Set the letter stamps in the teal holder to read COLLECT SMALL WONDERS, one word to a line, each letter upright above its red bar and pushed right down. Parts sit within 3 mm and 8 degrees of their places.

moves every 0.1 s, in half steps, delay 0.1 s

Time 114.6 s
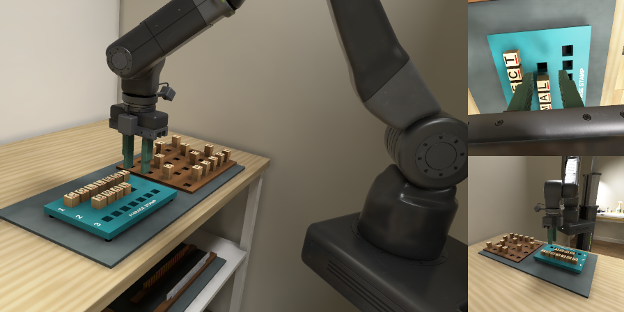C520 R461585434500600500591500459033e518459407

R579500601
R579500601
R579498601
R579500601
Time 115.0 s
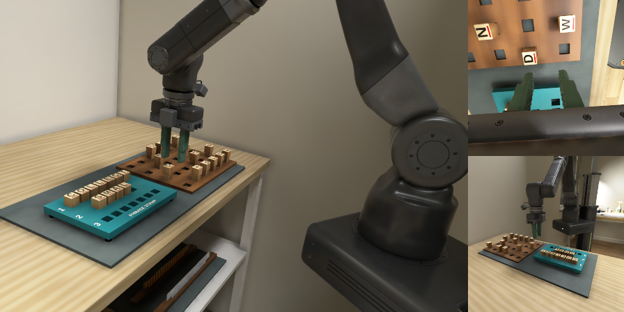C520 R477585456500600500591500459033e525456419

R579504601
R577510598
R562518579
R545522556
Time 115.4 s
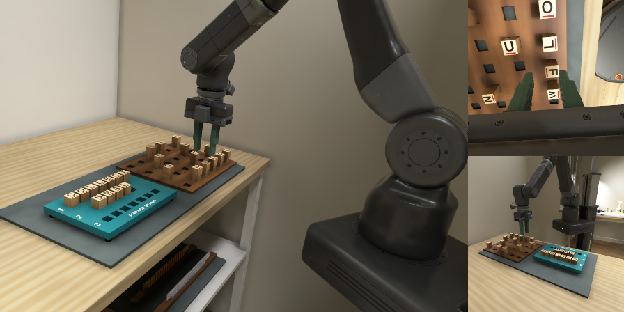C520 R493586477500600500591500459033e531456432

R524514530
R508504509
hold
hold
